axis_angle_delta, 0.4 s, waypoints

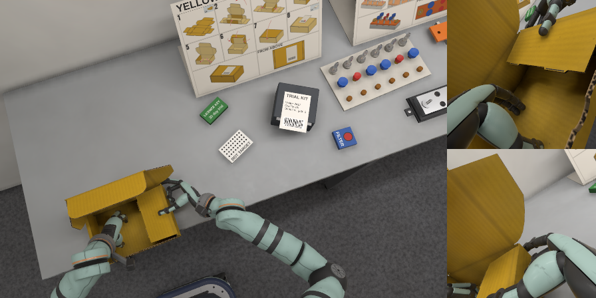R 485 -105 904, 8 97 -24, 96 -14 -26, 48, tips 24 -5 104, 19 83 105, 5 28 71. L 440 28 868, -10 0 -100, -94 33 9, 50, tips 13 -8 105, 17 -71 106, 4 -71 105. Base. Camera 281 -213 1932, 26 -9 -96, -34 -94 0

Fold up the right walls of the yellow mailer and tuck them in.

right position: 0.0 0.0 -0.6; rotation: -0.24 -0.97 -0.07 1.0; gripper: 4.9; thumb: -1.4 -0.1 -0.1; index: 0.0 0.0 0.0; middle: 0.0 0.0 0.1
left position: 0.4 0.3 1.1; rotation: 0.08 1.00 -0.03 2.3; gripper: 8.1; thumb: 0.0 1.1 0.0; index: 0.0 -1.2 -0.1; middle: 0.1 -3.0 -0.2
base: 0.0 0.0 0.0
